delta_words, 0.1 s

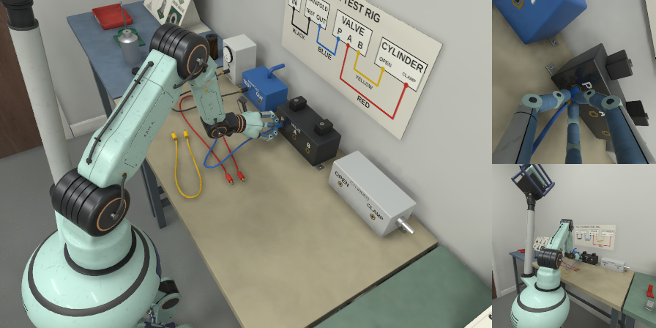R 118 870 1002, 78 43 46, 62 -44 -64, 8, tips 0 -15 145, 8 5 143, -12 5 144. Base. Camera 924, 2 73 68, 100 -2 0

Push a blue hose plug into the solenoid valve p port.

R right 9 away 5 tipaway 0 close 8t500503499i500500500m505497498 B500500500
